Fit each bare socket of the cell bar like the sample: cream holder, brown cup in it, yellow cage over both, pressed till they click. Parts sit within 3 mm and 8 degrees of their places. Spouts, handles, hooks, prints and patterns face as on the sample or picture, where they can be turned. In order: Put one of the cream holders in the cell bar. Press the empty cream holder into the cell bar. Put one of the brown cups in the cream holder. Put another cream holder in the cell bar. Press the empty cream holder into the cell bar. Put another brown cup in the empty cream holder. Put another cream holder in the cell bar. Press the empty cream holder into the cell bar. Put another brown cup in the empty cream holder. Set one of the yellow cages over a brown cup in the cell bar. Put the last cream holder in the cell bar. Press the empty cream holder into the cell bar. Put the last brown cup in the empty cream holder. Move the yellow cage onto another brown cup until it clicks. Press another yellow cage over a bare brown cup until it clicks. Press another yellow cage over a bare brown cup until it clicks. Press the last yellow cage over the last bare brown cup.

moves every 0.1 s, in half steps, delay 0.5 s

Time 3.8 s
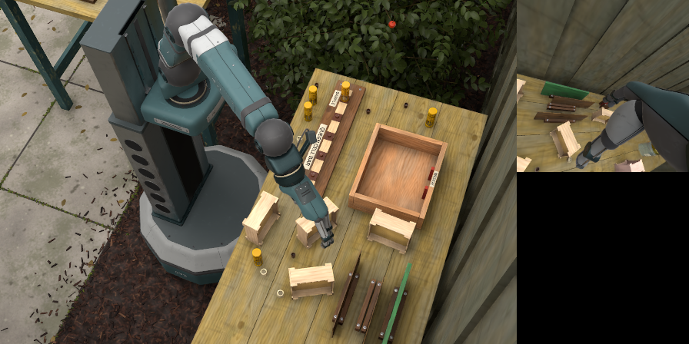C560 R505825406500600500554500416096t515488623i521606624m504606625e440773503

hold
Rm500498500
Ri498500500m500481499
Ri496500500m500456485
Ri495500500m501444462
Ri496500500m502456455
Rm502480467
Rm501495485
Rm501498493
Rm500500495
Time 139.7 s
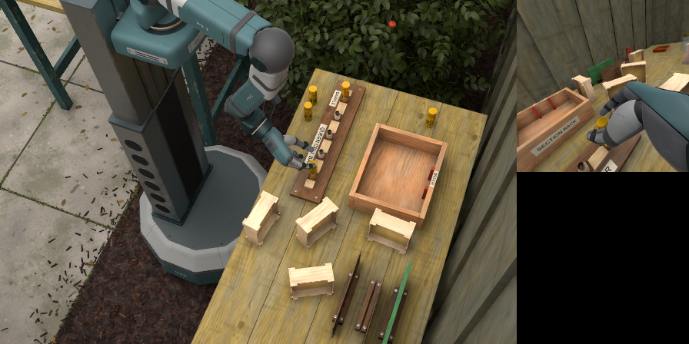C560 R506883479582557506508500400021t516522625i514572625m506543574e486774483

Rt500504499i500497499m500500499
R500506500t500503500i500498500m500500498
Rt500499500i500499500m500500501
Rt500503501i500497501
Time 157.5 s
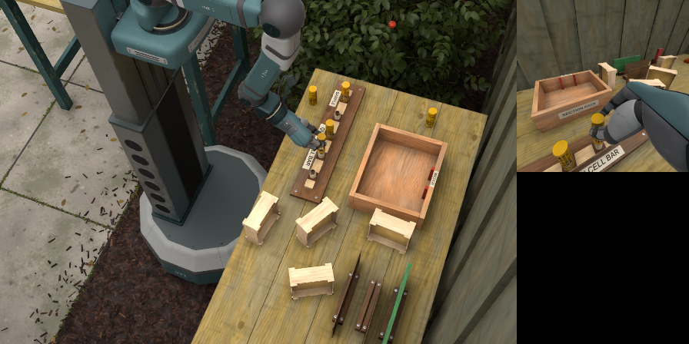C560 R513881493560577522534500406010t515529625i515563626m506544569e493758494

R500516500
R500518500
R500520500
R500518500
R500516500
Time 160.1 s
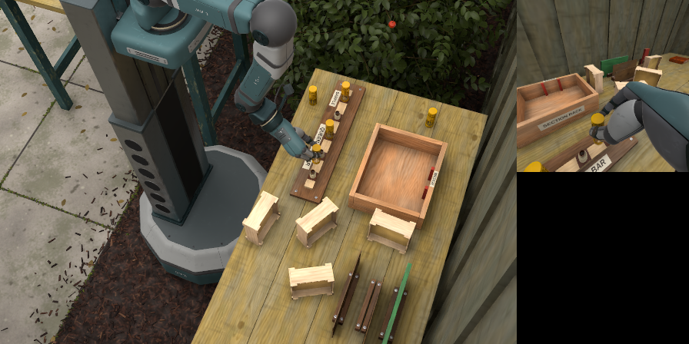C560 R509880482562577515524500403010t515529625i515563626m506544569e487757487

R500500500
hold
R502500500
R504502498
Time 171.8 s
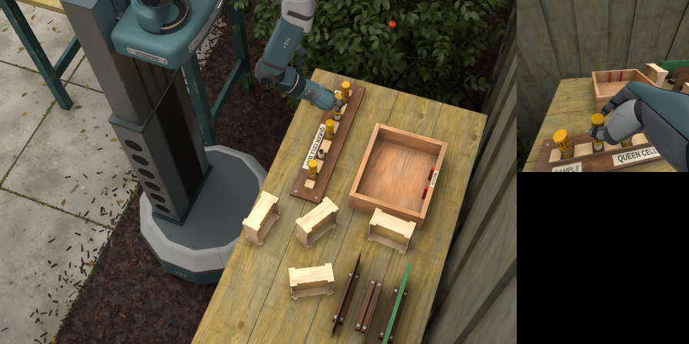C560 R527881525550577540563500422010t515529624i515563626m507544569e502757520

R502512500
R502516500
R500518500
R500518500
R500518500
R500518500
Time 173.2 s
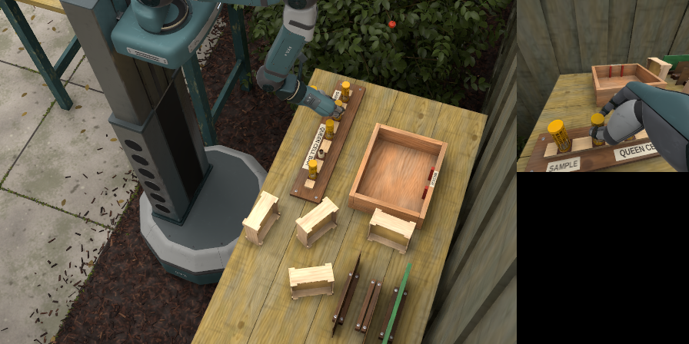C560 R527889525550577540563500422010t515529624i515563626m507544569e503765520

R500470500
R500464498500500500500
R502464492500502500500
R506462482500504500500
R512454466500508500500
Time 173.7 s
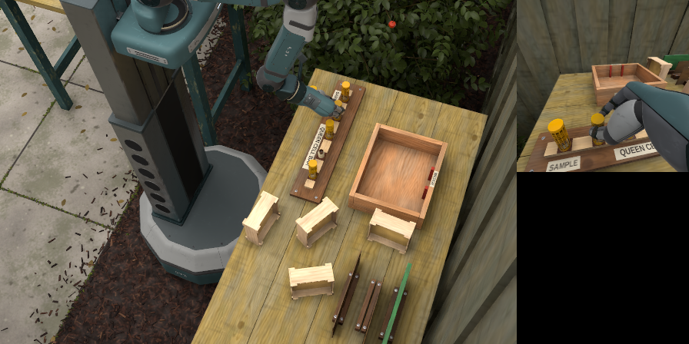C560 R527888525550577540563500422010t515529624i515563626m507544569e503765520

R514446452500512500500
R508442438500516500500
R496446426500518500500
R470466424500522500500
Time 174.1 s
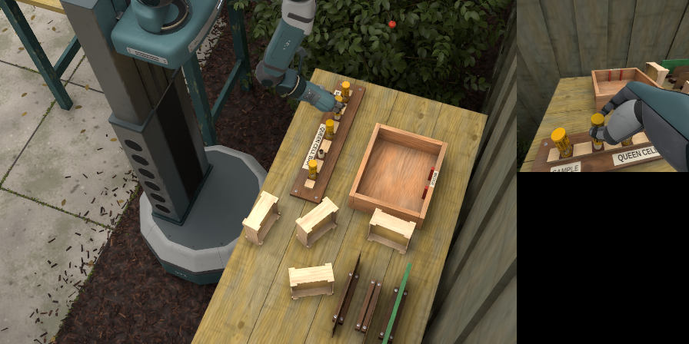C560 R527882524550577540562500422010t515529624i515563626m507544569e502758520

R446492428500522500500
R442526438500520500500
R448550448500518500500
R458558460500514500500
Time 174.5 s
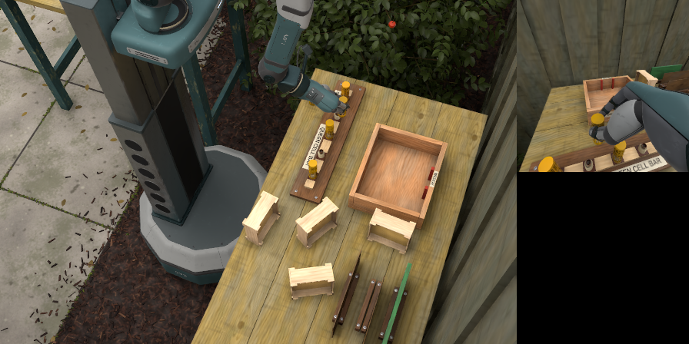C560 R530871514553577536556500417010t515529624i515563626m507544569e498745514

R470554472498510500500
R480540482498506500500
R486524490500504500500
R494510494
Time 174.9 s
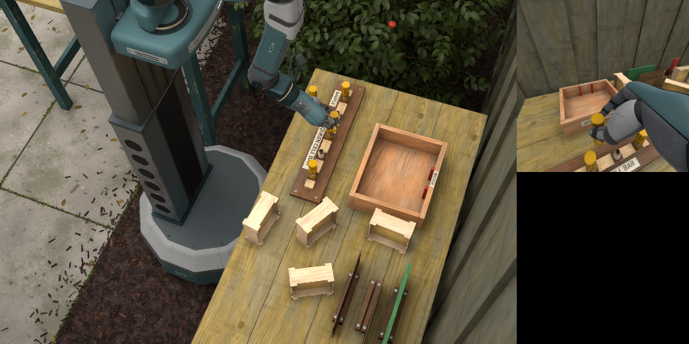C560 R521868500558577527542500409010t515529624i515563626m507544569e493744502

R498504498
hold
hold
R498506498
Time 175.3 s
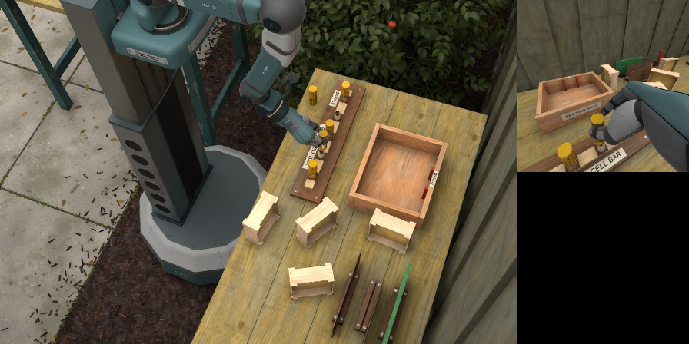C560 R514879493560577522535500406010t515529624i515563626m507544569e493757495

R498512498
R500516498
R500518500
R500520500
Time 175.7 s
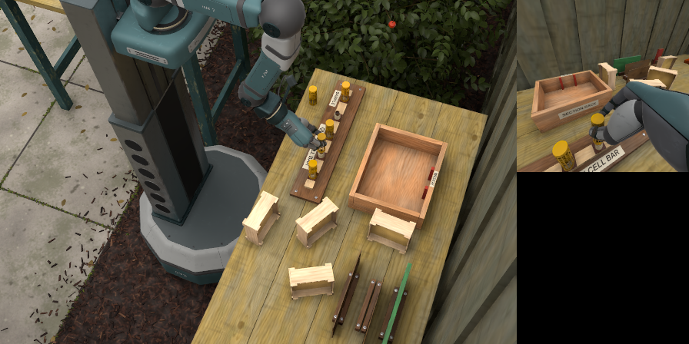C560 R514881493560577522534500406010t515529624i515563626m507544569e493758494

R500518500
R500516500
R498516500
R500512498
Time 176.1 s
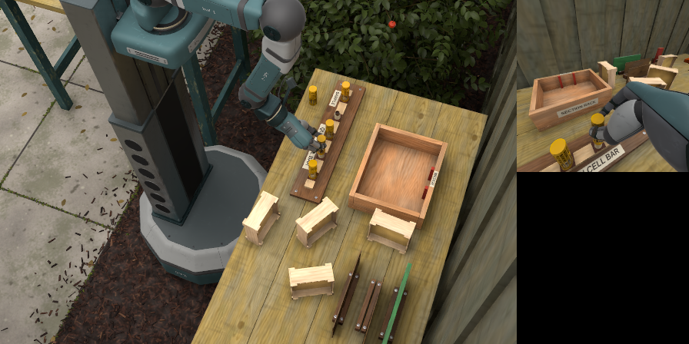C560 R514883492560577522534500406010t515529624i515563626m507544569e493761494

R500508498
R500504500
R498502500
hold
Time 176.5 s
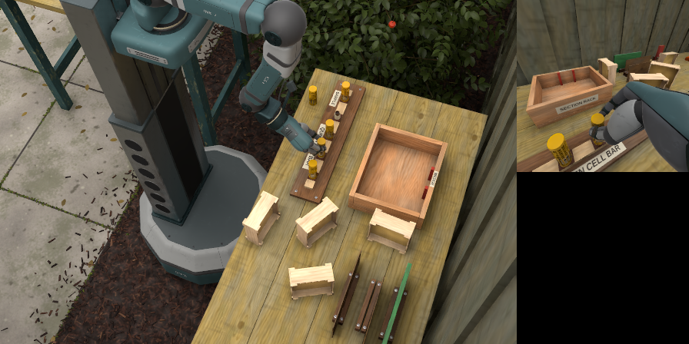C560 R514887493560577522534500406010t515529624i515563626m507544569e493765494

hold
R500502500t499507498i501493498
R500504500t500517495i502484494
R500508500t502527490i505474489m500500498
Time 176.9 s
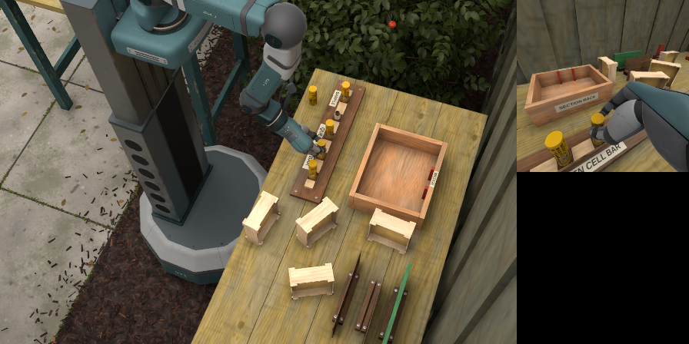C560 R514889492560577522534500406010t515529624i515563626m507544569e493766494

R500512500t502531488i505471487m500500497
R498516502
R498520502m500500497
Rm500500497
R500516500t501530488
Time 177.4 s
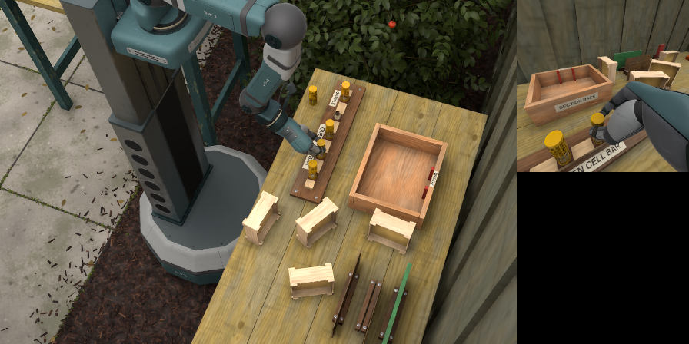C560 R513889492560577522534500406009t516529624i515562625m507544569e493767494

hold
hold
R502508500t500527490i503474489m500501499
R502500498t499519494i501481493
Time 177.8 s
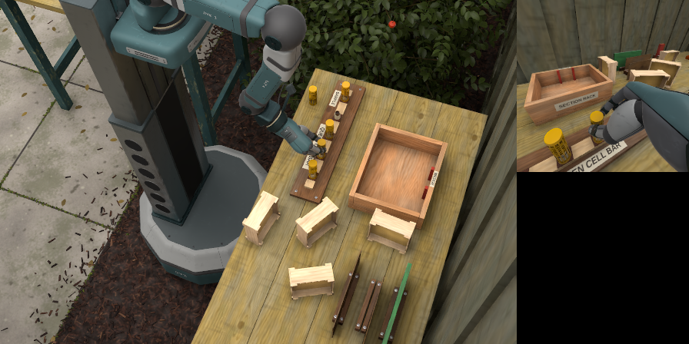C560 R513890493561576522534499406007t518531624i518562625m507544565e493768494

R502500498t498515495i501486495
R500502498t499511497i502489497
R500500500t499509498i501492498
R500498500t499507498i501493498
R500496500t500506499i501495499m500500501
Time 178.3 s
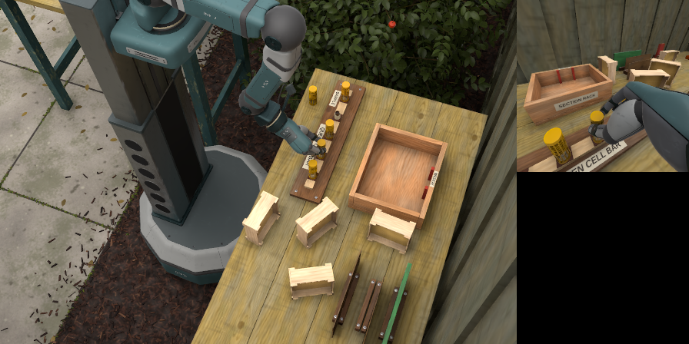C560 R513890493561576522534499406008t518531624i517562625m507544563e493768494

R500494498m500500502
Rt500505499i501496499m500499503
R500496500t500505499m500499503
Rt500505499i500497499m499499503
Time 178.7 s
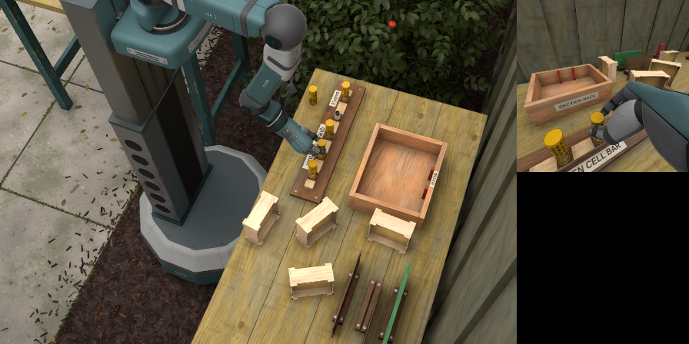C560 R513889493560577522534500406009t517529624i516562625m507545563e493767494

Rm499500503
Rt500503499i500498499m500500502
Rt500501500i500499500m500500499
R500496500t500499500i500501500m501500498
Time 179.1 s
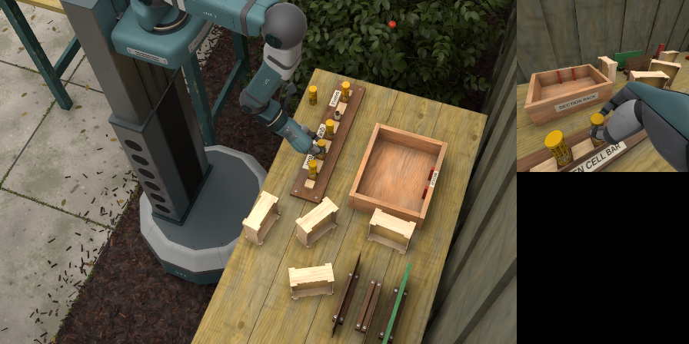C560 R513889492560577522534500406010t516529625i516563625m507545564e493767494

R498490500t500497500i500503500
R498484500t500495500i500506500
R500476500t500494500i500507500m500499503
R500472502t500496500m499500506
R498472510500498500500t500495500i500506500m499500506
R496472524500494500500m499500505
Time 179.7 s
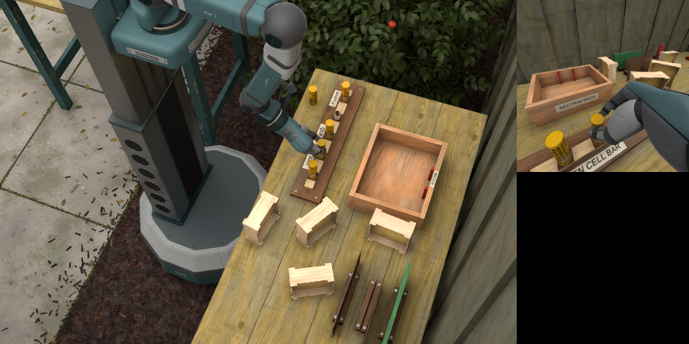C560 R514888492560577522534500406011t515527625i515564626m507544566e493766494

R494476546500490500500m500500502
R496480564500484500500m500500502
R498488580500480500500
R502498590500476500500
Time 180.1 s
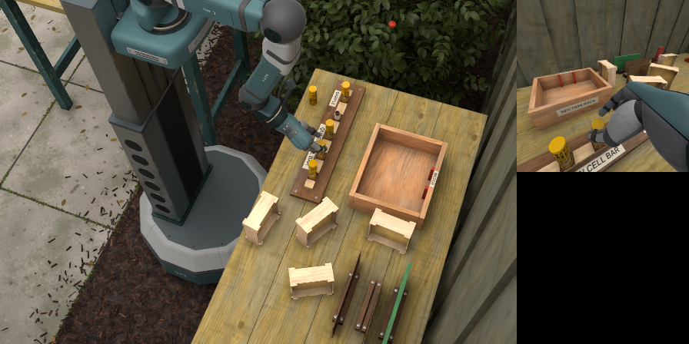C560 R513884493560577522534500406020t515522625i515570625m507543568e493761494

R500510592500474500500m500500501
R496520592500474500500
R488532588502474500500
R480538582502476500500
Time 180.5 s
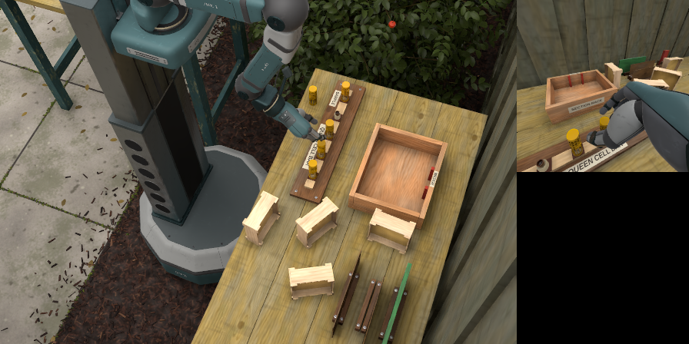C560 R512878501558577526541500409025t515519625i515574625m506543573e495757499

R476536568500480498500
R476530556500484498500
R482522540502488500500
R488514528500492500500
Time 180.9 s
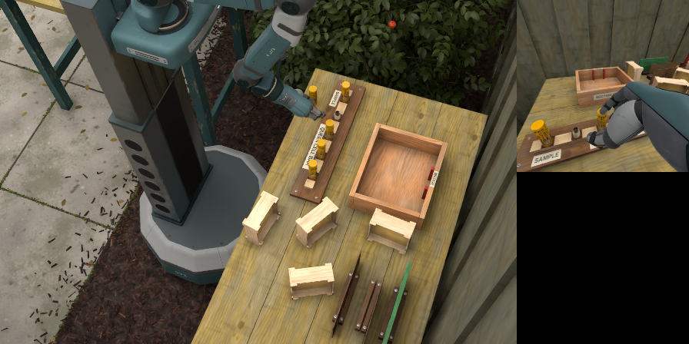C560 R512880520553577536557500418025t515519625i515575625m506543574e501761514

R494508514500496500500
hold
hold
hold
